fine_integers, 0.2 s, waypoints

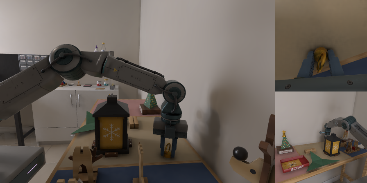R 695 96 15, -1 -1 -100, 98 -20 -1, 26. Camera 579 -365 327, 0 98 -20, 100 0 3
69467,9603,1491,-24365,-19821,160,2593

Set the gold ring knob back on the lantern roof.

69476,9615,1777,-24359,-19818,174,0
